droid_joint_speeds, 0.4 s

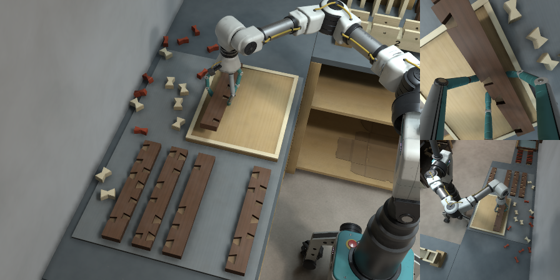R joints 101 45 -85 97 93 -95 111, 663 -230 871, 0 2 -100, 51 -86 -2, 59, tips 0 -32 198, 43 25 200, -25 9 197. Torso joints 226. Base. Camera 393 1073 2259, 15 -61 -78, -96 -27 2

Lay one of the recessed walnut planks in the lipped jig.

[0.03, -0.13, -0.05, -0.12, -0.06, -0.09, -0.04, 0.75, 0.000, 0.000, 0.000, 0.000, 0.000, 0.000, 0.003, 0.003, 0.000, 0.000, 0.000, 0.000, 0.000]
